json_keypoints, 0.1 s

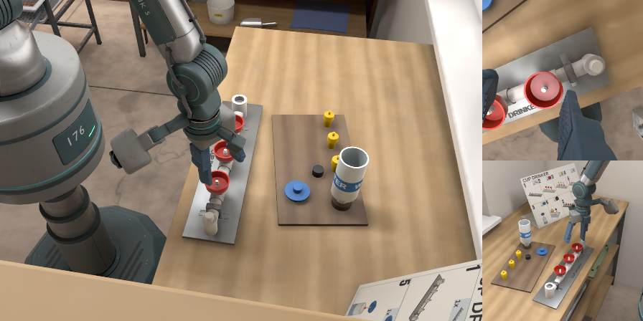R 514 -57 117, 1 0 -100, -49 -87 0, 68. Base. Camera 763 -561 795, -22 62 -75, 94 33 0
{"arm": {"points": [512.4, -56.7, 236.9, 535.3, -18.8, 117.0, 491.9, -95.3, 116.8]}, "base": [0.0, 0.0, 0.000]}

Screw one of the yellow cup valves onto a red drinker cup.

{"arm": {"points": [550.8, -47.1, 266.9, 573.2, -9.2, 146.9, 529.8, -85.8, 146.9]}, "base": [0.2, 0.0, 0.000]}
